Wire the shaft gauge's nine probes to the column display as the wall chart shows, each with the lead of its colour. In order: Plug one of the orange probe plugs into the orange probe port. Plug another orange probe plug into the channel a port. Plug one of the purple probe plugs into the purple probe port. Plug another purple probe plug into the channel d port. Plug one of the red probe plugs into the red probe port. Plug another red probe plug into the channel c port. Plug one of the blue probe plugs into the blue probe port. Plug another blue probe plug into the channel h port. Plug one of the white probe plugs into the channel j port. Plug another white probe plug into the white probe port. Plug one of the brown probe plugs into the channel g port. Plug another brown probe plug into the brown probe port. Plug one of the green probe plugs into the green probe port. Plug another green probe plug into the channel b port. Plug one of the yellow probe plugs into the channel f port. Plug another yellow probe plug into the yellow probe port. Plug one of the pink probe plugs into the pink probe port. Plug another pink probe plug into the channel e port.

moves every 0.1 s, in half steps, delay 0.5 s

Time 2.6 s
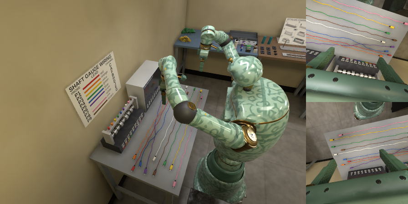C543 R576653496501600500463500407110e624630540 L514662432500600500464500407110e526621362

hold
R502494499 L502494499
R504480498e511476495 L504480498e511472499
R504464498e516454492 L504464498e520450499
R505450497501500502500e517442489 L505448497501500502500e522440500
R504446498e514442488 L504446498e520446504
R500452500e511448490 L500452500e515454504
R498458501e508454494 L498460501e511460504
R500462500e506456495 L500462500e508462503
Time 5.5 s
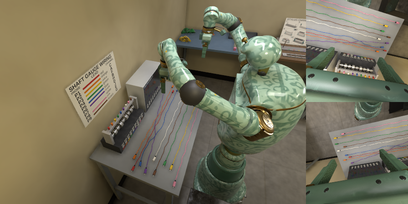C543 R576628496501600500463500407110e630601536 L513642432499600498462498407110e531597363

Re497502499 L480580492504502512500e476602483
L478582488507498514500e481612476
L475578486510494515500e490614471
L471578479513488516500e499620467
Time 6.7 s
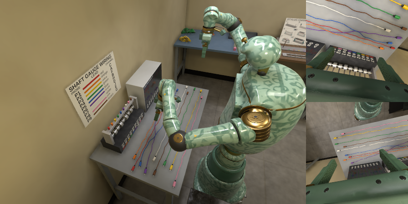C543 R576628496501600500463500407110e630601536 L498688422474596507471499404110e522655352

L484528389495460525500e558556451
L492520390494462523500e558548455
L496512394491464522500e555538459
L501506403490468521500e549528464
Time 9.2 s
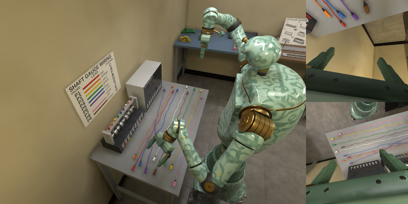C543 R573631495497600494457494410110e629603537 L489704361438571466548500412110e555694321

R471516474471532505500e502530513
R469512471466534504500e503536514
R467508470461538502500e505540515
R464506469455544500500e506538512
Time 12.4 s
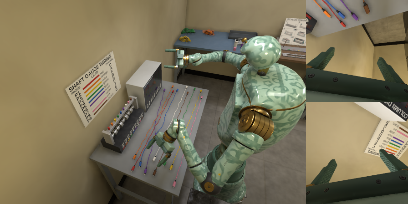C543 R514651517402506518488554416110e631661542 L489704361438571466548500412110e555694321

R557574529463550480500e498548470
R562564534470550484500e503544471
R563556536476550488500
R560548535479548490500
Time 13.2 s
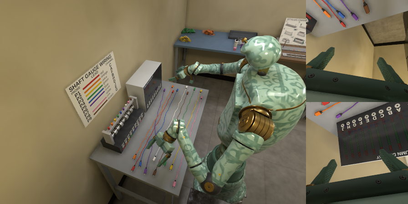C543 R532691524435559548442503418110e627682531 L489704361438571466548500412110e555694321

R545520522496532496500e508518485
R539516520498528496500e509516487
R534514514499522498500e506516486
R529508512499518498500e507514487
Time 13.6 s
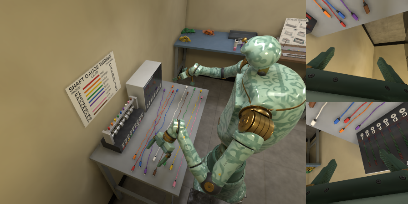C543 R544699530456568559420499441110e629689526 L489704361438571466548500412110e555694321

R522508509499514498500e504512491
R515504508500510500500e504506494
R509502504500506500500e502504495
R504500500e501502497
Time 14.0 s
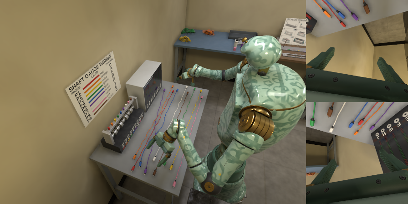C543 R553703535471571565409499459110e632692523 L489704361438571466548500412110e555694321

R502500499
hold
hold
B501500500
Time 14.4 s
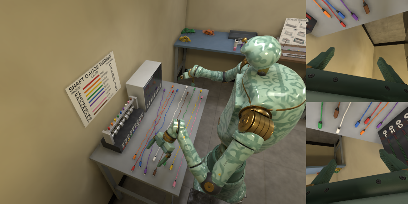C543 R557704537477571567405499467110e633695521 L489704361438571466548500412110e555694321

B505500499
B511499497
B517498496
B522498495
B525497494
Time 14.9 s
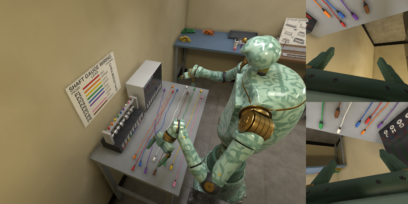C543 R557704537477571567405500468110e633695520 L489704361438571466548500412110e555694321

B527497493
B528497493
B527498494
B524498495
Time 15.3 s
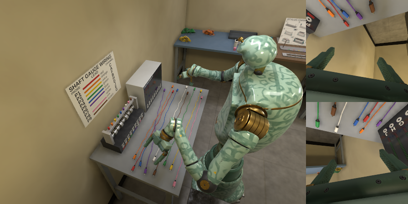C543 R553704540478571567405500469110e628695523 L483704366437571467547500412110e549694325

B520498495
B515498496
B508499498
hold
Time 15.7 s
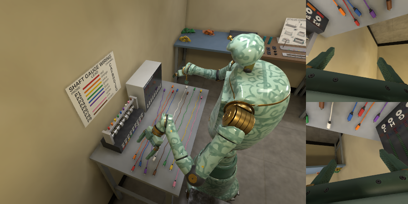C543 R546704546479571567404500471110e622695527 L473704373437571468545500411110e540694330

hold
hold
hold
R499502503500502500460 L498502501500498500460
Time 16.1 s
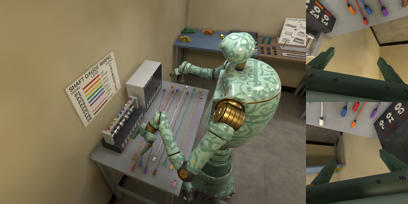C543 R541704551480571568404500472110e617695531 L466704379437571469544500410110e531694335

R498512505500508500460 L497512502500492500460
R494526510497514499460 L494526506502486499460
R491546517497524499460 L489544509501476497460
R487558521496532500460 L483558511503468496460
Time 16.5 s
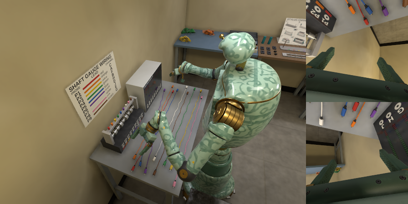C543 R541704551480571568404500472110e616695532 L466704378436571469544500410110e530694335

R486568524495536498484e463510479 L483568514503464496460e494518558
R484572525495536498500e460502486 L481570515503464496464e488510557
R486574524496536500500 L483574514503464498500e488506557
R486574524497536502500 L484574516503464498500e487502555
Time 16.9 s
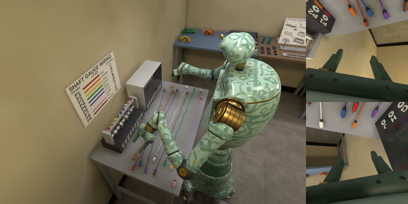C543 R540708552485572568402500479054e615696530 L465708379439571465551500414070e531696338

R487576521495536503500 L484574513503464498500e484498554
R487574518494534501500 L486572512503464498500e482494554
R493560513496532500500 L490560508504468500500e490496551
R497542506497528502500 L497542504504472500500e498500547
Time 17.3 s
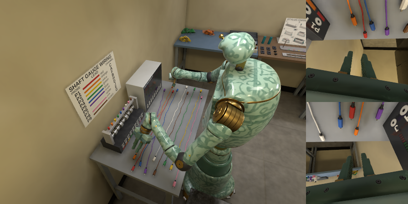C543 R537722558504574568400500505023e607698526 L461722382453574452571500430023e529699350

R500522500497516504500 L501520502504484500500e500500530
L503506501
L501500502500500500500
R500500500500500500500 L502500499
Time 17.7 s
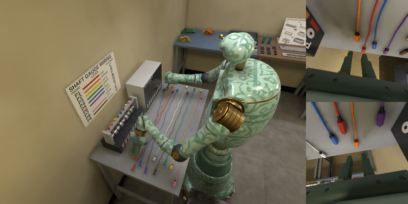C543 R535738562520576562405501530023e597697523 L457738385468575443587499451023e526699362

R500500500
hold
R501500502 L500502500
R502514512 L498514505501498502500
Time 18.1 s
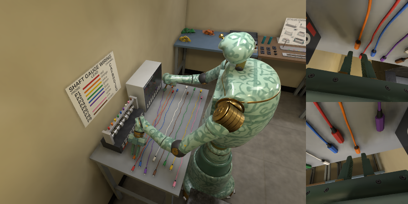C543 R534742563525577559408500540023e592696521 L457742385474577441592500460023e526699369

R504528523500502500500 L497528511501496502500
R502534520 L499534510
R499530507 L500530504
R501522497 L502522499
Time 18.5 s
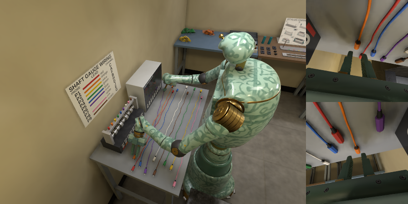C543 R534742563526577559408500540023e592696521 L457742385475577441592500460023e526699369

R501514497 L502514499
hold
L502512499501500497500
R500504500500500500477 L502512499501500497477
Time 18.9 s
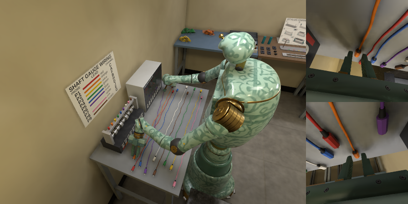C543 R535747567527577559409500541023e591695522 L457747387475576440592500462023e525698371

hold
hold
hold
hold
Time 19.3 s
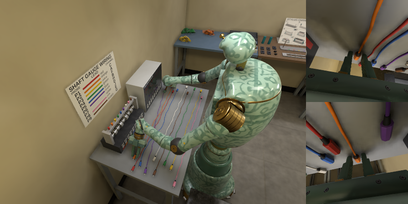C543 R535750566526577559409500541023e590694521 L457749387474576440592501462023e525698372

hold
R495488496500494500500 L501506497501506497500
R491472489500486500500 L500502500501514497500
R485456474500474500500 L500496500501526497500
R477452455500466500500 L499488503502534499500
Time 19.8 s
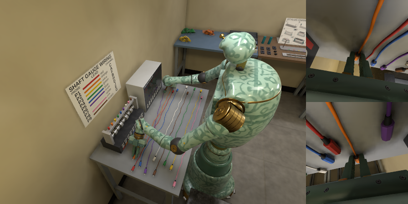C543 R535750566526576559409500541013e591695521 L456749387474576440592501462013e525698372

R471456440500462500500e522510502 L497478506500538500500e501500444
R466462430500462500500e512508498 L497478511500540500500e498494446
R462470423500460500500e505506493 L495480512500540500500
R459476422502460499500e499506489 L496480514500540500500
R460482419500460500500e494504490 L494482515500540500500
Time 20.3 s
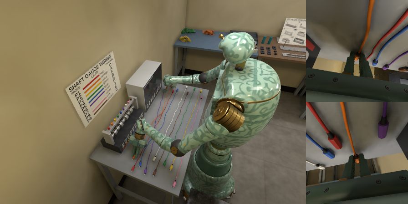C543 R533745563520577561405500531013e594696522 L456749387470576443588500453013e526699368

R460484419500462500500e492504490 L495482516502540499500
R457486419500462500500e489500492 L494482517502540499500
R457490419500460500500 L495484519500540500500
R457490419500460500500 L493486520500540500500
